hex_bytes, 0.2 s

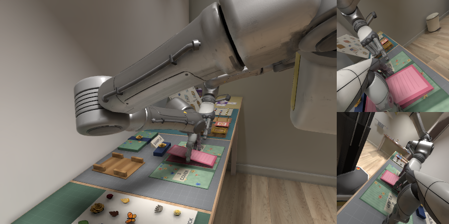R 165 364 920, -5 99 -13, -39 -14 -91, 62, tips 10 -3 134, 16 104 136, 7 47 80, -11 43 71. L 86 395 795, 0 100 0, -39 0 -92, 91, tips 10 2 134, 24 -105 136, 7 -106 135, -11 -105 131. Camera 426, -1 27 96, 100 4 0

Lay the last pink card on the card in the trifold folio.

8027FA81380080080085580D84A8018017A68038008008008008008008017FD86880080080020E800800800800800800800800800800800800
